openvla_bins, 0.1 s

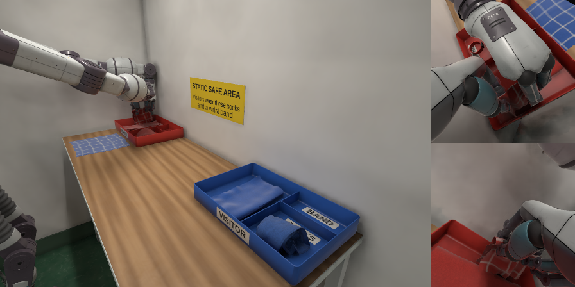R -528 -216 1560, -20 71 67, -55 -65 52, 0, tips 22 45 154, 34 63 154, 7 65 156. L -467 -238 1598, -30 73 61, -50 -67 55, 0, tips 23 -47 154, 29 -66 156, 4 -59 154. Base. Camera 477, 1 -93 -36

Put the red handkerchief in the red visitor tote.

131 130 125 128 128 128 0 128 128 128 128 128 128 128 128 128 131 130 125 128 128 128 0 128 128 128 128 128 128 128 128 128 128 128 128
